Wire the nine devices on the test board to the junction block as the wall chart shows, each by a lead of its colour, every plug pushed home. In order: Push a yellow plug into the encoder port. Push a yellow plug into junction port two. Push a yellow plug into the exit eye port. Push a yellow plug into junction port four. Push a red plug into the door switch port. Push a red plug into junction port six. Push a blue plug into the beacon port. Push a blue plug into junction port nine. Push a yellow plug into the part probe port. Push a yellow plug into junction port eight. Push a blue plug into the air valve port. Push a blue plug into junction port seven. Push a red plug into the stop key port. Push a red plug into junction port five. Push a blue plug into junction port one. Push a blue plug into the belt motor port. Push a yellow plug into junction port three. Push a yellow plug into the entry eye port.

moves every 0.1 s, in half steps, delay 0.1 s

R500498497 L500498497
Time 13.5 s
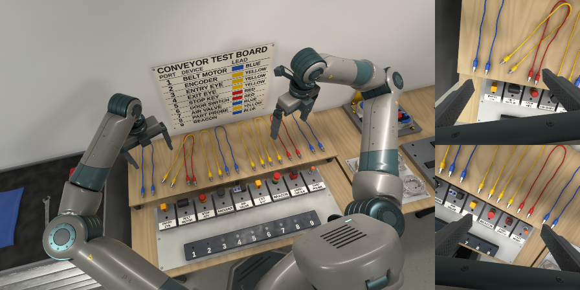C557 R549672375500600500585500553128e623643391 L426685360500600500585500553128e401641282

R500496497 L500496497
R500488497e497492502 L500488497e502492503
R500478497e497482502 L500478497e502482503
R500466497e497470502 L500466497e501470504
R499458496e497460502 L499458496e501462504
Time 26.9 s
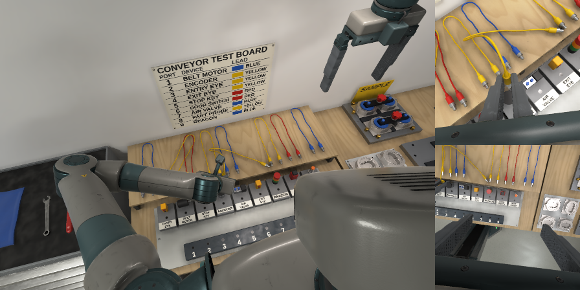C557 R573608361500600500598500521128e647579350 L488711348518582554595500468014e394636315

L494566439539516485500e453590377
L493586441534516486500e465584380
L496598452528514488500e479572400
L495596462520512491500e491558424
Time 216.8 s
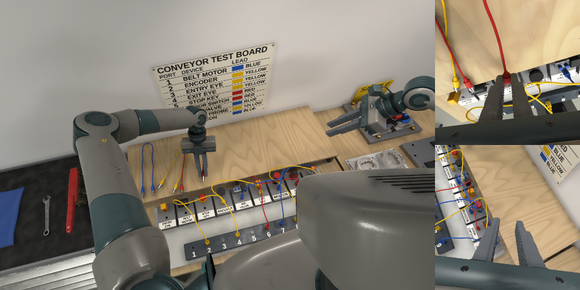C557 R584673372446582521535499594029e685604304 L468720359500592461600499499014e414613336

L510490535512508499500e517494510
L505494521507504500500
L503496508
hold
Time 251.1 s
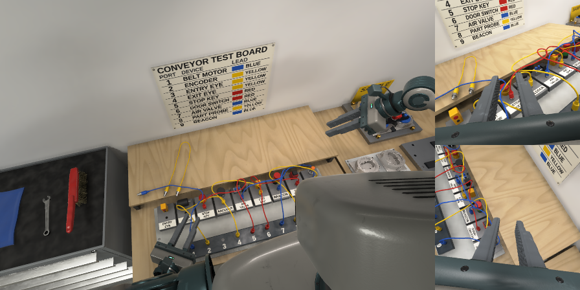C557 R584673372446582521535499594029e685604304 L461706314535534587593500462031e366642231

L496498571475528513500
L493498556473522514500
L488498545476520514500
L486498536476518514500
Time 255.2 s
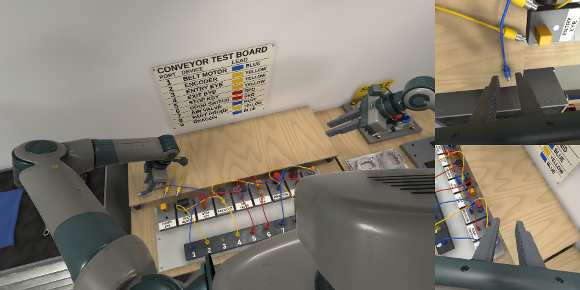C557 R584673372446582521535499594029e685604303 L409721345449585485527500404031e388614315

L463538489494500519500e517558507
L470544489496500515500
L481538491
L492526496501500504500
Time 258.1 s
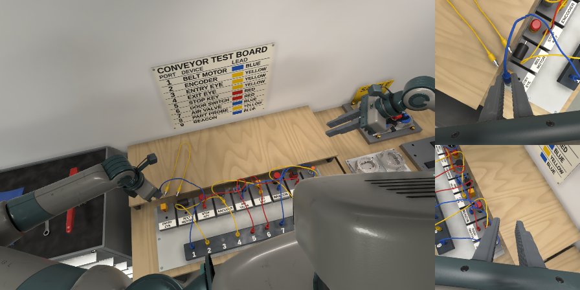C557 R584673372446582521535499594029e685605303 L429705330513598517577501437014e362612266

L569560459539472473500
L555562464536474475500
L543564467534476479500
L533558470533474482500
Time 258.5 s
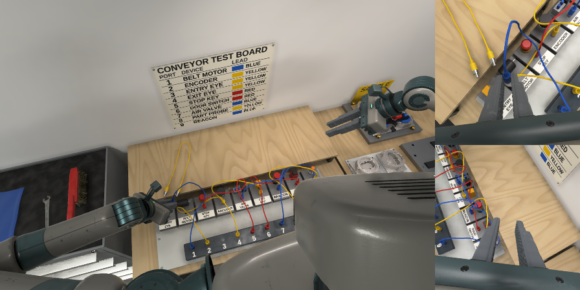C557 R584673372446582521535499594029e685605304 L441717323523587544588500453014e361623251

L522552472535474483500
L513542476536472485500
L506534481537468486500
L504528488536468489500e520566476
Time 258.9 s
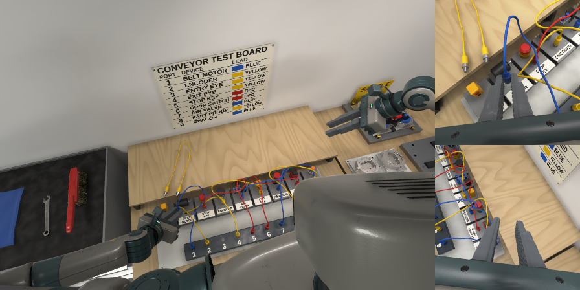C557 R584673372446582521535499594029e685605304 L444725320521574564595500469014e363634243

L508540501526478492500
L513552515
L516552526
L514538527
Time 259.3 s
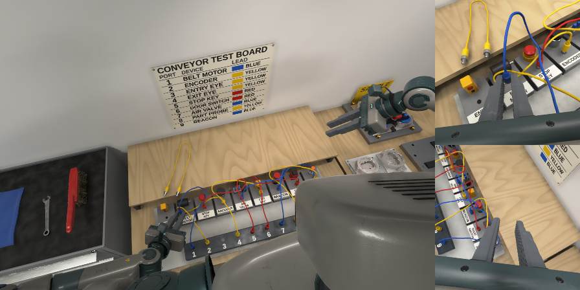C557 R584673372446582521535499594029e685604304 L446733321517565574598499478014e367645244

L507520517
hold
hold
L500498497
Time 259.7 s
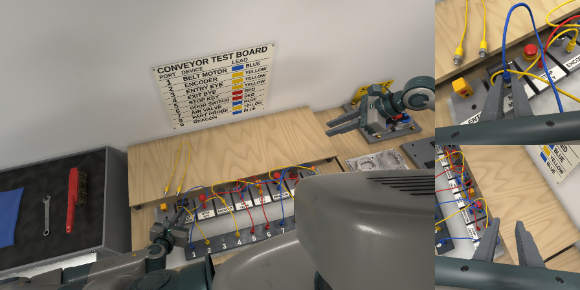C557 R584673372446582521535499594029e685604304 L447735324517565574598500478014e368647247

hold
L500496497
L500490493
L501480484501500502500
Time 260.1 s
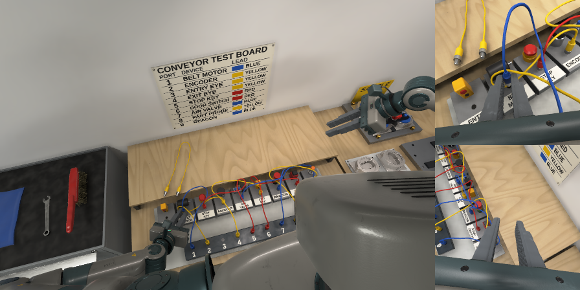C557 R584673372446582521535499594029e685604304 L447735324517565574598500478014e368647246

L501474473
L500470461
L498476455
L498484455502500499500
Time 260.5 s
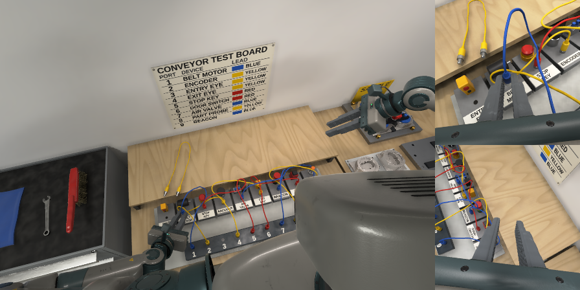C557 R584673372446582521535499594029e685604304 L447731319516565574598500478014e367645244

L498502462
L499516474
L500526490
L500526500e506514513
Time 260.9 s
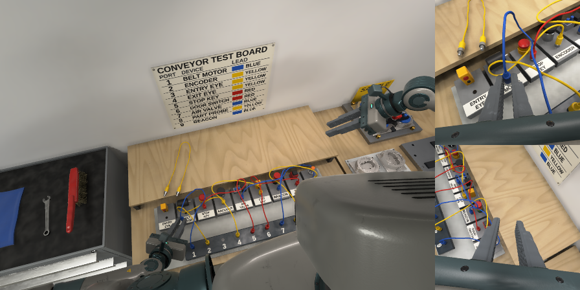C557 R584673372446582521535499594029e685604304 L446731313517565574598500478014e366644240

L500518503
hold
hold
L499500498
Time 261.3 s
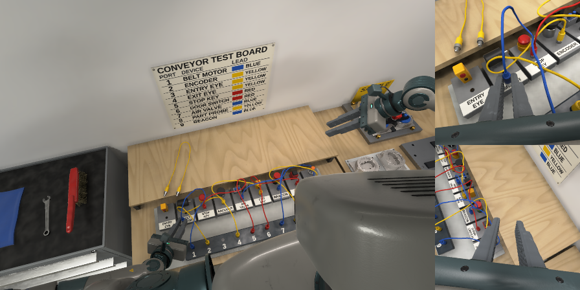C557 R584673372446582521535499594029e685604304 L446734314517565574598500478014e367646241

hold
L500500503
L501506516
L503512529498500501500
L502512538
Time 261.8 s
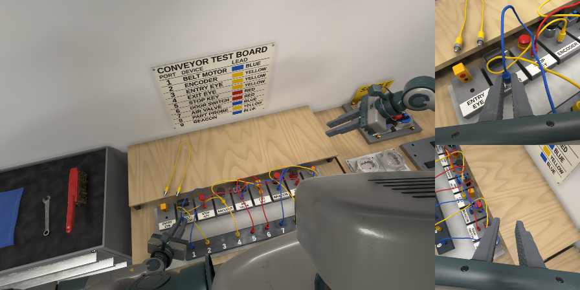C557 R584673372446582521535499594029e685604304 L446735315517565574598500478014e367646242

L499506540
L494502536
L494500533
L495498531
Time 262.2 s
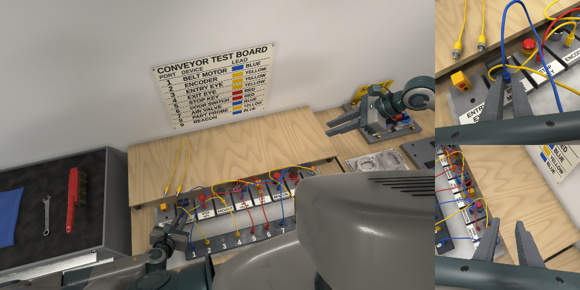C557 R584673372446582521535499594029e685604304 L446737322516566574598500478014e368648246

L494498526
hold
L498498504
L503496490
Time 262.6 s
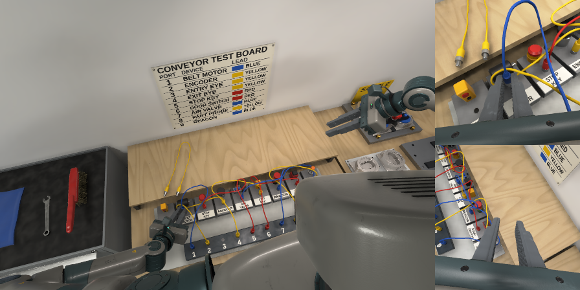C557 R584673372446582521535499594029e685604304 L445737327516566574598500478014e368648248

L507494483
L509494481
L507496485
L503496490
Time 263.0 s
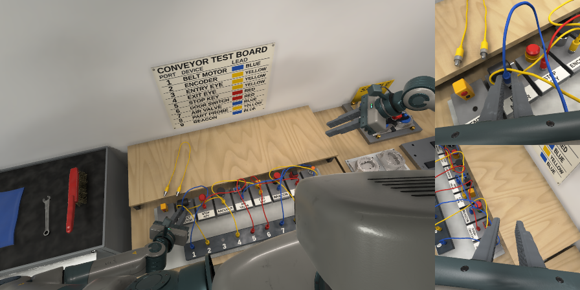C557 R584673372446582521535499594029e685604304 L446736325516566574598500478014e368648247

L501498494
hold
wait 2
L500502497
L500504497
